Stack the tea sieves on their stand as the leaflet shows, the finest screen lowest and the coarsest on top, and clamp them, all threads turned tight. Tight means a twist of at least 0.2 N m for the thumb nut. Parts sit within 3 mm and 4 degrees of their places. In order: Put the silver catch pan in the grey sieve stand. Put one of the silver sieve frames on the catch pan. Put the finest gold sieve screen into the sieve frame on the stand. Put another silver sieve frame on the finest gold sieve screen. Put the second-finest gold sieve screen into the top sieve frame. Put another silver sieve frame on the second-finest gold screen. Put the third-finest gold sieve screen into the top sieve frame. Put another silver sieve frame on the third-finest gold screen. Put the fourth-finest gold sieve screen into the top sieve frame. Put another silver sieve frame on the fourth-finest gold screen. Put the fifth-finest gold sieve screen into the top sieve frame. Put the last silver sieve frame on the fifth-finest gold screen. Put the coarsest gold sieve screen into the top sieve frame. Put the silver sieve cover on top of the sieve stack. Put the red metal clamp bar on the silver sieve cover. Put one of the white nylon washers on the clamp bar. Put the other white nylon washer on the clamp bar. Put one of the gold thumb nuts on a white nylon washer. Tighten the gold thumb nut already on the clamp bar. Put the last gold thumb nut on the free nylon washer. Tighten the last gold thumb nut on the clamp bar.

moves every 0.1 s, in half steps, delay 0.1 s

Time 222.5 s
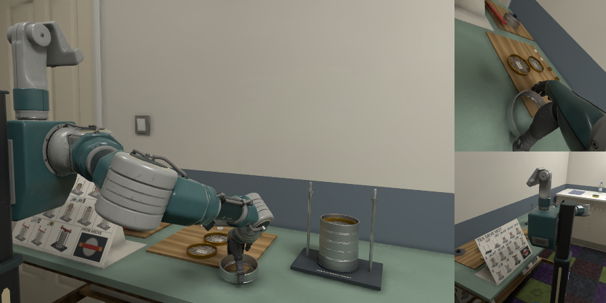C505 R506600450499599511484489598096t515483621i521609622m504611623r487610620l472601604e466528361

Rt500505502i500496502m500495502r500494501l500498501
Rt500501501i500496502m500494501r500495500l500502499
Ri500501500m500495500r500494500l500502499
Rm500499500r500494500l500499501
Rt501511503i500496501r500498500l500499500
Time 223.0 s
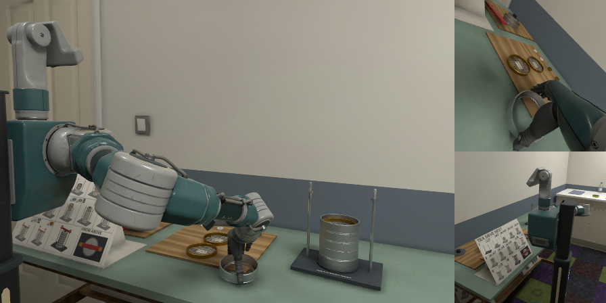C505 R506600451499599511483489598096t515484622i521607624m504604625r488600621l472600605e466528361

Rt500512504i500495502
Ri500495502m500498501
Rt500509502m500498500r500498501
Rt500510503
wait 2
Rt500513504i500495502r500499500
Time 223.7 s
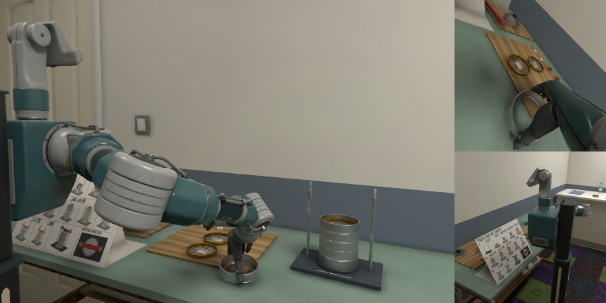C505 R506600450499599511484489598096t515486622i521606624m504604625r487601622l473596606e466528361

hold
hold
hold
Rt499511503m500496501r501497501
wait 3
Rt500513503i499493502r500498500
Rt500515503
Rt499516504m500496501
Rt499516504i500492503m500495501r501497501
hold
Rt500519504i499490503m501494500
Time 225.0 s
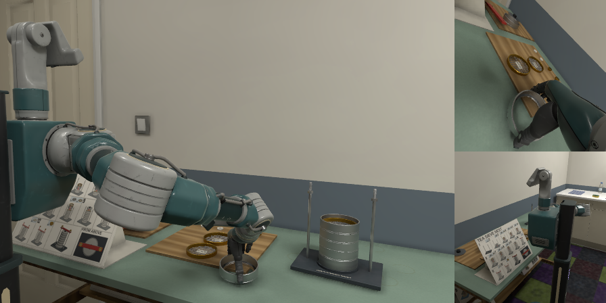C505 R506600450499599511484489598096t515487623i521606624m504604626r488601622l473596606e466528361

R498502501t500521505r500498500
R498490501t500522505i499490503
R501474502t500523505i499489503r500497500
R504452501500502500500t500525505m500494501
R514434497500506500500
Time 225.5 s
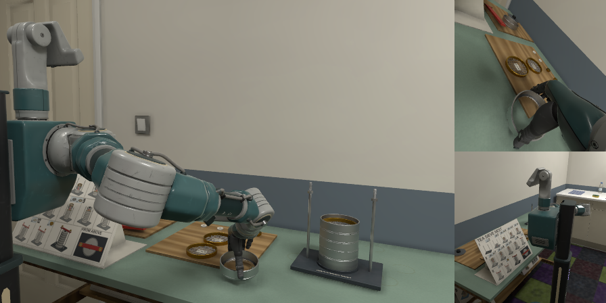C505 R506594450499599511484489598096t515488623i521605624m504604625r487601622l473597606e465526361

R535424492498514501500t499526505i499487504m500492501r501495501
R559422488496520499500
R578430486496526499500t499527504i499484504m501491501
R590440484496530499500t500530505
R593446483494534502500t500532505
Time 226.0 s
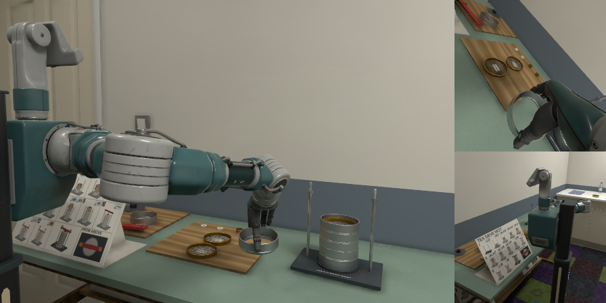C505 R523575447501600508504492600096t514487623i521604625m504603626r487600622l473597606e467518362

R595448482494534502500t501533505i499485504
R595450488496532499500t501535505i499484504m500492501
R599454498496530499500
R599460512496528499500t501537505i498483504m500491501r501495501
R600466527496526501500t501538504i498482504m501490500
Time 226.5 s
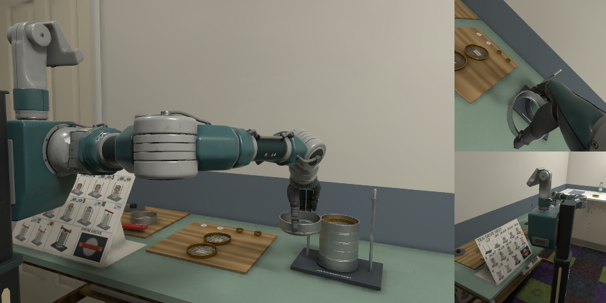C505 R547564444500600503530497595096t514488623i521604625m504603626r487600622l473597606e475513368

R595474543496522501500
R590484558496518499500
R578494568497514499500
R566502570499508498500
R544506555499504498500
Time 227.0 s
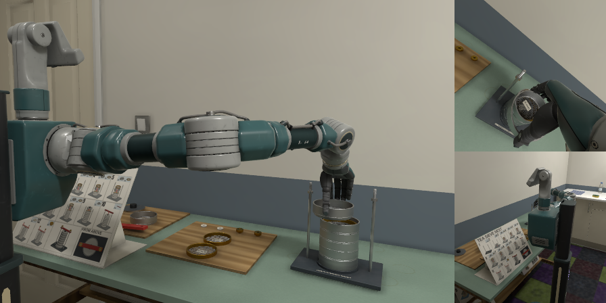C505 R571559457499600501546500589096t515489623i521605625m504604626r487601622l473597606e492512388

R523506536
R511502520
R505502513
R503502508
R501500504
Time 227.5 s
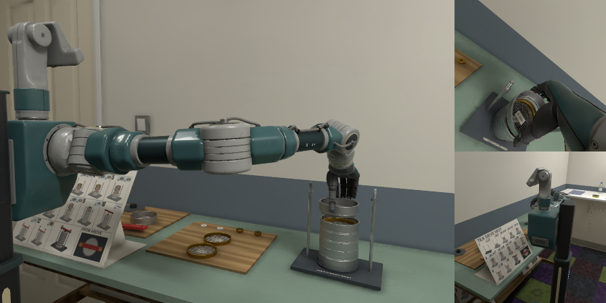C505 R577560465500600500547500588096t515489623i521605625m504604626r487601622l473598606e498515399

R499500503
hold
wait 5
R497498499
hold
Rt499537504i499480504m501489501
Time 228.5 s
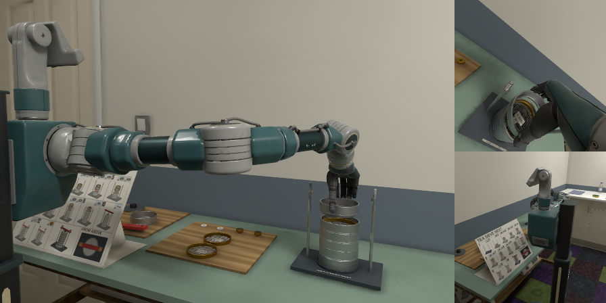C505 R577560465500600500547500588096t515489623i521605625m504604626r487601622l472598606e498515399

hold
hold
R499512496
R499522492
R499524492
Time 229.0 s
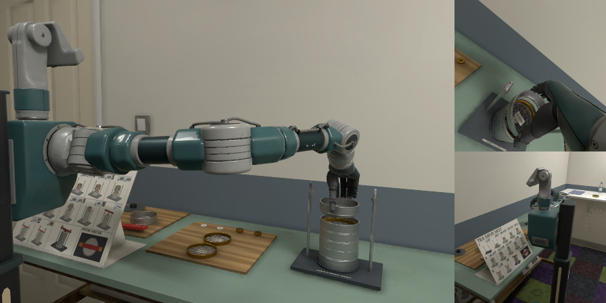C505 R577561465500600500547500588096t515488623i521604625m504604626r488601622l472598606e498515399

R499518496498500501500
R499514498
R497512499
hold
hold
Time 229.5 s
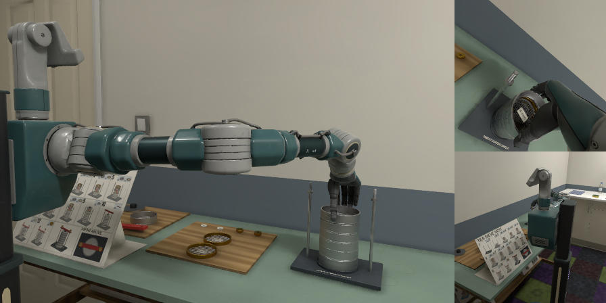C505 R577566464500600499547501588096t515488623i521604625m504604626r488601622l472598606e498516399

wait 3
R498500501
R499502503t500527504i498486503m500491501r501496501
Rt500509502i499495501m500497500r500499500l500501500
Rt500499500i500501500m500501500r500501500
R498500501t500499500
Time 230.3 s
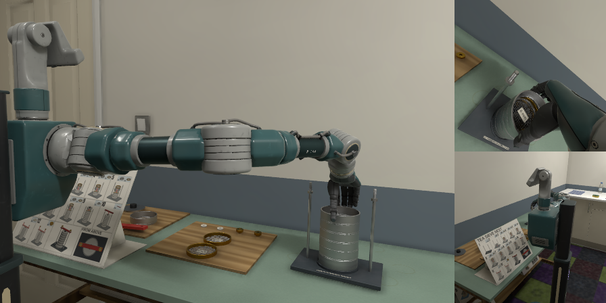C505 R577566464500600499547501588096t515487623i521604625m504604626r487601622l472599605e498516399

Rt500499499i500501500m500502500r500502500l500502499
Rt500499499i500501500m500503499r500503500l500502499
Rt500497498i500502499m500504498r500503500l500503499
Rt500497498i500502499r500502500
Rt500498498i500503499m500501499
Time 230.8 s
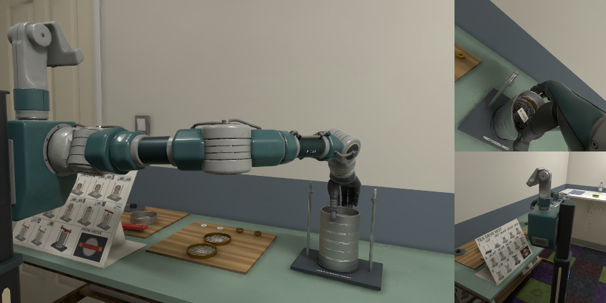C505 R577566464500600499547501588096t514482620i521606624m504608624r487605622l472601604e498516399

Rt500500499
Rt500502502
Rr500501500
Rt500502501
hold
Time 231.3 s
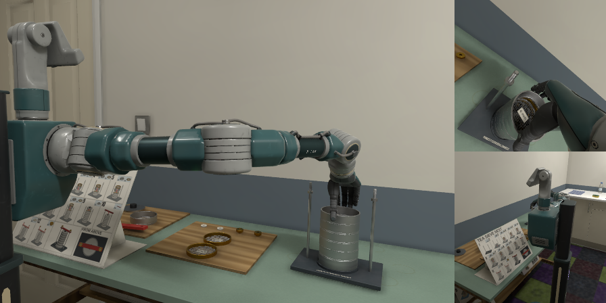C505 R577566464500600499547501588096t514482621i521609623m504609624r487606622l473601604e498516399

Ri500499500
hold
Rt500501500
Rt500500499i500501500
Rt500499498
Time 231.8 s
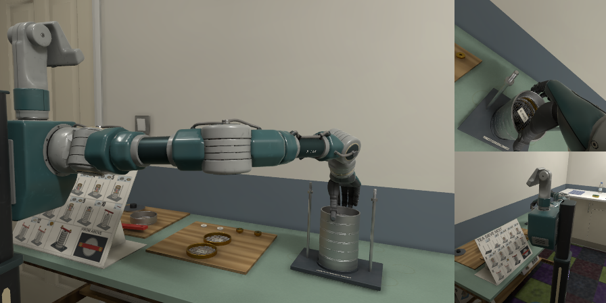C505 R577566464500600499547501588096t514483620i521608623m504609624r487607622l473601604e498516399

Rt500498498
hold
Rt500499499
Rt500502502
Rt500503503
Ri500502499r500502498l500503498
hold
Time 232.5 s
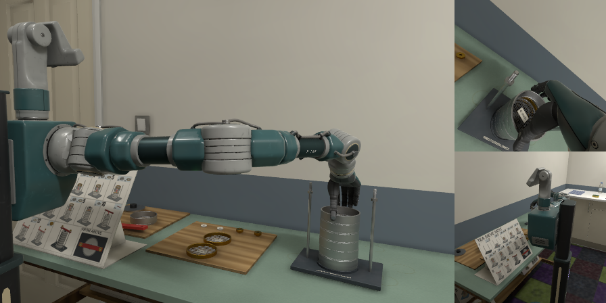C505 R577566464500600499547501588096t514482620i521609623m504609624r487607622l473601604e498516399

Rt500501500r500502499
Rt500499499
Rt500497498
Rt500496497
Rt500500501m500501500r500501500l499504498
Rt500502501i500502499r500501499l498509494
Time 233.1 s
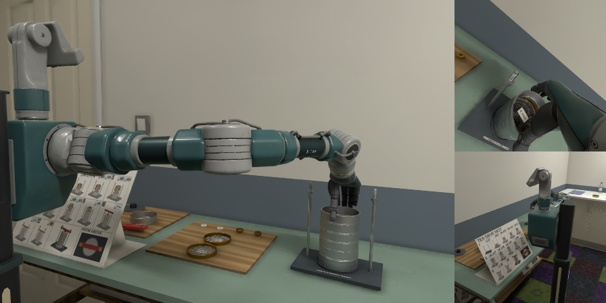C505 R577566464500600499547501588096t514480619i521609623m504609624r487609620l473601604e498516399

Rt501504502i500501499l499508495
Rl500503498
R497498499t500499499i500507496m500502498r500503499l500503498
R496482499i500510494m500503498l500504497
R491464503t500498499i500509495
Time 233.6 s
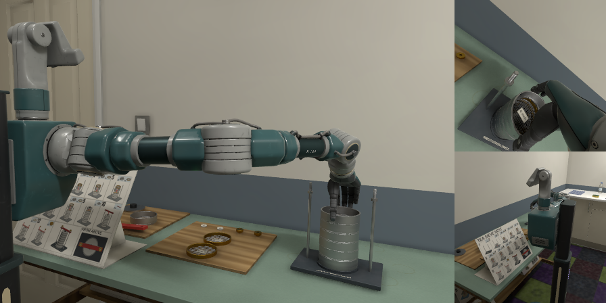C505 R577564464500600499547501588096t515483620i521610622m504611622r487612619l472609599e498516399

R465458516500492500500i500505497l500502499
R438468530500484500500t500501501i500498500m500499501r500499500l499500500
R417494541500480500500
R406520547500478500500
R402534548500476500500
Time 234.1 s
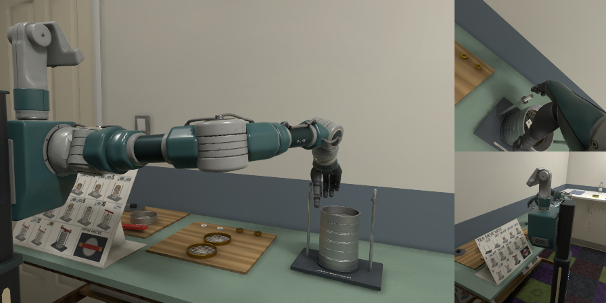C505 R561560472500600499534501594096t515483621i521606624m504611623r487611619l472609599e495513393

R402536548501474502500
R401536549503474501500
R402534548502476499500
R402534548500476500500e499506498
R401534551500476500500e504508505
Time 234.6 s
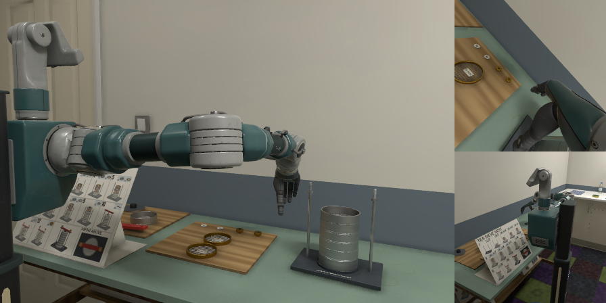C505 R536569485500600500512500599096t515483621i521606624m504611623r487611619l472609599e494512391

R401534551501476502500e509510514
R402536548501476502500
R402536548500474500500
R401536549500474500500
R401534549500476500500
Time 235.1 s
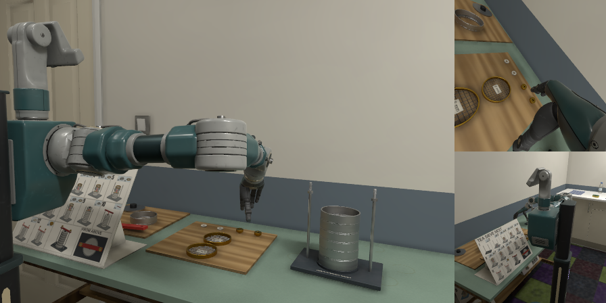C505 R513577497500600500491500600096t515483621i521606624m504611623r487611619l472609599e496514394

R404538548500478500500
R417550541500480500500
R435562531501484502500
R460560518501490502500
R482550508502496499500
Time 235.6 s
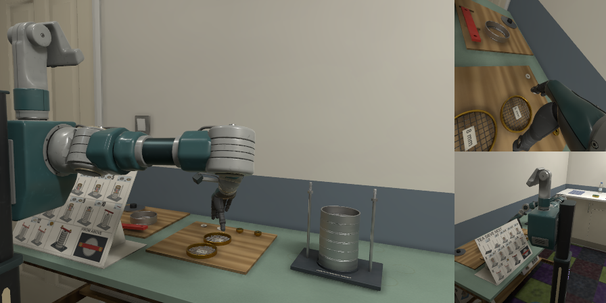C505 R491591507499600500473500596096t515483621i521606624m504611623r487611619l472609599e501518407

R494528502
hold
R497500499500500500500
hold
R500500500
hold
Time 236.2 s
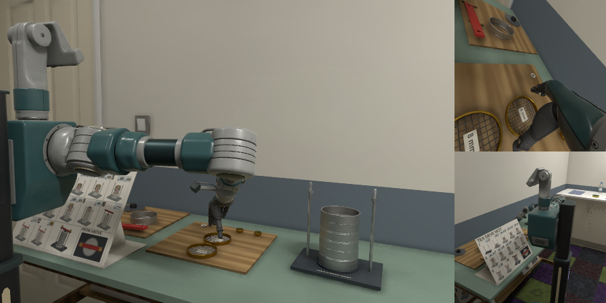C505 R491595507500600500473500596096t515483621i521606624m504611623r487611619l472609599e502519408

hold
hold
R496518501503500501500
R496532501504500501500t500504502i500496502m500497502r500498501l500498502
R497540499504500501500t500506502i500494501m500495502r500496503l500496503
R497536499t500507503m500494502l501494504
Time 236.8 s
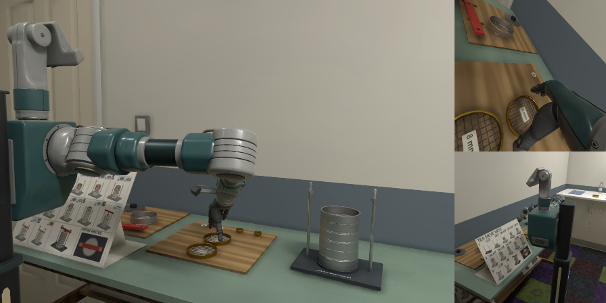C505 R491599508499600502473498596096t515485622i521604625m504610624r487610619l471608600e502520409

R498522501i500494500m500495501r500495501l501494503
Ri500494500m500496500r500494500l500496502
Rt500504501i500494500m500495500r500495500l500499501
Rt501500500i501500500m500495500r500494500l500502499
Rm500494500r500494500
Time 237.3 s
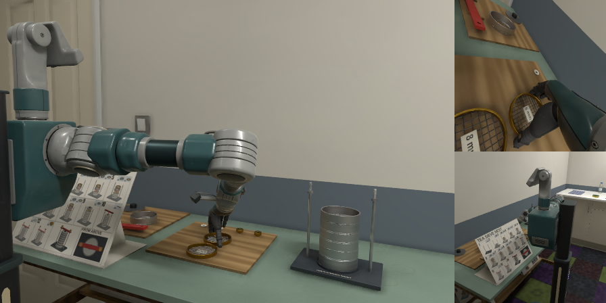C505 R491602508499600502473497596096t515488623i521596625m504601625r487602621l472602604e502520410

Rm500495500r500495500l500501500
Rm500495500r500494500
Rt500506502i499495501m500499500r500494500l500497502
Rt500518504i499489501m500496500l500493504
Rt500529504i499485501m500493500l500491504
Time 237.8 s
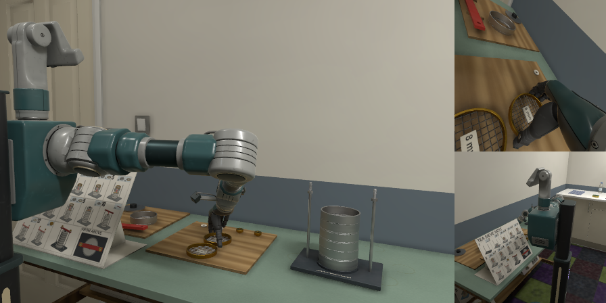C505 R491602508499600502473497596094t515487623i521595625m504597625r487593621l472600604e502520410

Rt500531504i500484501m500492500r500495500
Rt500531504m500492500
R496504499t500533504i500481500m500489500l500496501
R496492499r501495501
R499476496
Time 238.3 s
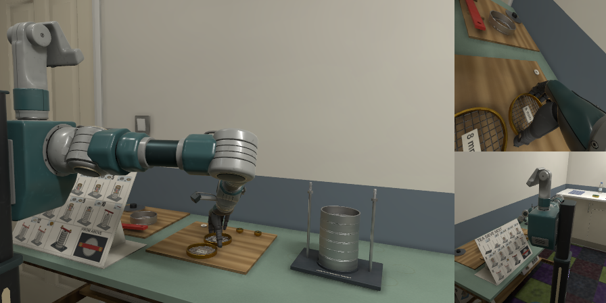C505 R491602508499600502473498596090t515489623i522594625m504596625r487592621l472589609e502520409

R508456487502502499500
R523444473500508500500
R542444450500514500500
R559450431500520500500e466470425
R566454420500522500500
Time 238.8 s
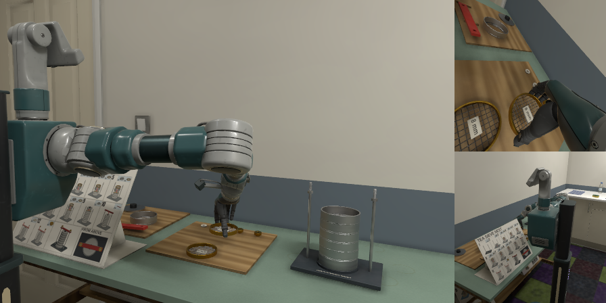C505 R498590500500600503480497598090t515490624i522594625m504596625r487592622l472589609e499515401

R568456422500522500500t501533504r500496500
R568456422498524501500
R568456422498524501500
R568456422497522499500
R568456422497522499500
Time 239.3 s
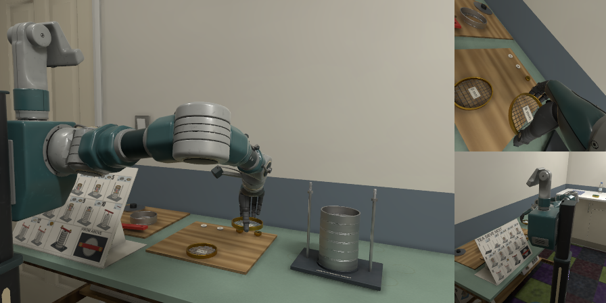C505 R518577477500600502503498600090t516490624i522594625m504596625r487592622l472589609e486508380

R566456422498522501500
R566456422500522500500
R568456422500522500500
R568456422498524501500
R573456428498524501500
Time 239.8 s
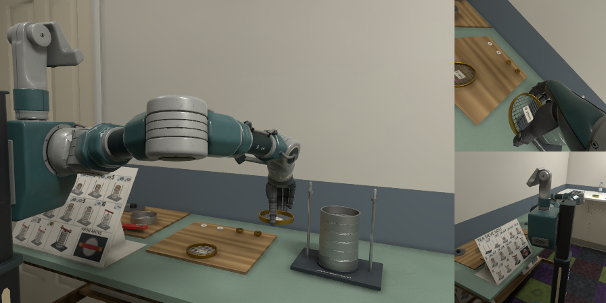C505 R534566458500600502522498598090t516490624i522594625m504596625r487592622l472589609e479506373

R580456437497524499500
R589460457497522499500
R597466479498522501500t499532504i499481500r501496500
R599478517500518500500
R593488548499514498500
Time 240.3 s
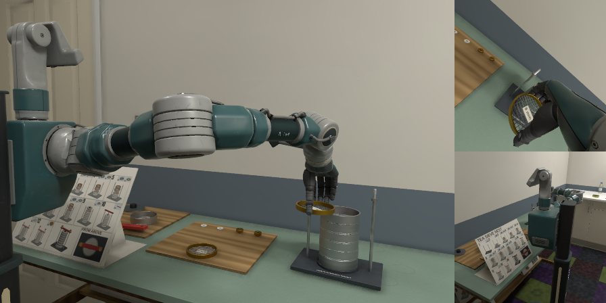C505 R561555447500600501543499590091t515489623i521594625m504596625r487592622l472589609e484506379

R579500570497508499500
R562508576497504499500
R540510562499502498500
R521506542
R510502522
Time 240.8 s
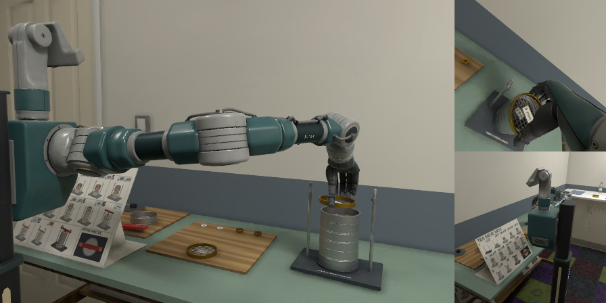C505 R575556463500600500547500588091t515489623i521594625m504596625r487592622l472589609e497511397

R505502515
R503502509
R500502506
hold
hold
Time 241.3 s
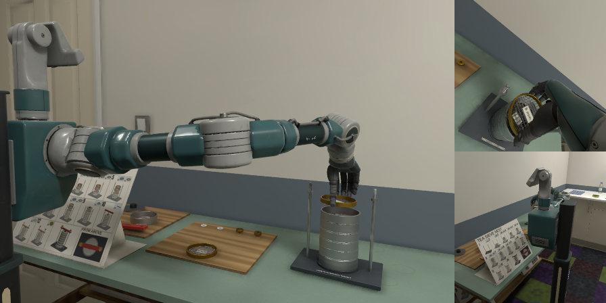C505 R577556465500600500547500588091t515489623i521594625m504596625r487592622l472589609e498513399

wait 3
R502512499
R505522496501500497500
R505524496
R501520497499500498500
R500516500
